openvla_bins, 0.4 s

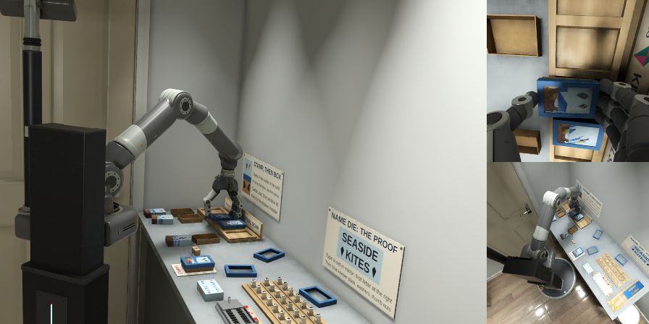R -98 229 2033, -15 98 15, 91 8 41, 97, tips 0 -61 175, 30 59 178, 0 59 178, -30 59 178. Base. Camera 658, 7 -98 -18

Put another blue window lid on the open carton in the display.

128 130 128 124 128 129 179 128 122 128 128 133 128 128 134 128 128 132 128 128 128 128
